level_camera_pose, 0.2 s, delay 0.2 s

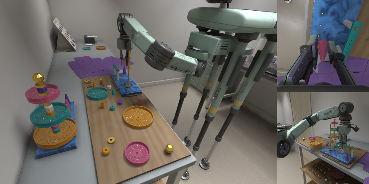R -65 324 860, 0 100 0, -84 0 -54, 19. Base. Camera 450, 4 53 85, 100 -7 0
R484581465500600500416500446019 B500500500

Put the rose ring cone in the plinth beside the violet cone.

R486589468501600500408500461009
